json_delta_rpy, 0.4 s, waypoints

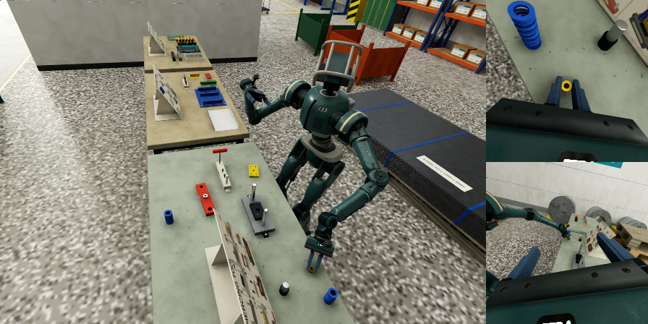R 398 -114 396, 16 99 -7, 91 -11 41, 110. L 591 590 25, 56 38 -73, 56 -83 0, 19. Base. Camera 1161 845 1024, -44 -62 -65, -85 53 6

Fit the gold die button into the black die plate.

{"right": {"position": {"x": 0.2, "y": 0.0, "z": 0.2}}, "left": {"position": {"x": -3.0, "y": -2.7, "z": 14.0}, "grip": 0.00}, "base": {"forward": 0.2, "left": 0.1, "turn_left": 0.0}}
